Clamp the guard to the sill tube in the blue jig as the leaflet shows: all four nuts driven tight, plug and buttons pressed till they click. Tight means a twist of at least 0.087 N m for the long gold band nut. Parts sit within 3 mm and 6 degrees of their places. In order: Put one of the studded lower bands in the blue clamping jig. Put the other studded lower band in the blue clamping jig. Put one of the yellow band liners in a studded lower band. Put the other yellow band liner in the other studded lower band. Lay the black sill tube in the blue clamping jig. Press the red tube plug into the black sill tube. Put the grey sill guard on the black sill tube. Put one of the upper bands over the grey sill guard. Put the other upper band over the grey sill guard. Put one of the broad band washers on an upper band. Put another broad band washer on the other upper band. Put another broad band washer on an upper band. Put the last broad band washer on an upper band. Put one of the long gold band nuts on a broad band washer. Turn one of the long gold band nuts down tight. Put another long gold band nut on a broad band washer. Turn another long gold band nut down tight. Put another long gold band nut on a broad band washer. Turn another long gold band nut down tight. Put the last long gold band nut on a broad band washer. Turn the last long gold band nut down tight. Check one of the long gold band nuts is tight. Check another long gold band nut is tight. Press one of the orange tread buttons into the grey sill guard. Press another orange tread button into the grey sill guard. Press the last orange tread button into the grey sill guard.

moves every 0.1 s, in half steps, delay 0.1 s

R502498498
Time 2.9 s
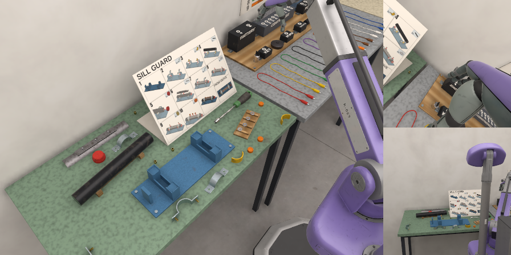C548 R580665527500600500425500566093t515490622i521603619m504605623r487605619l472601598e608626489

Rm500499500
Ri498500500m500485501r500493502l500498501
Ri496500500m500461494r500464501l501481507
Ri495500500m501442477r501442485l504457503
R500498500m502448466r503438464l509439482
Rm502469470r504460461l509451468
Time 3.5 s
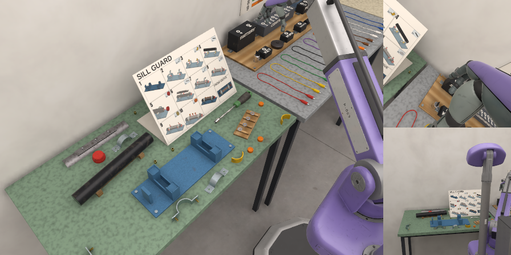C548 R580665527500600500425500566071t515490622i517603619m505548605r488548608l475559602e608626489

Ri499500500r503483471l507473470
Rm501497493r501496487
hold
R491502481502494502500t500504500i500497501r500500497l501500497
R474506456505484505500t500508500i500494502l501500498
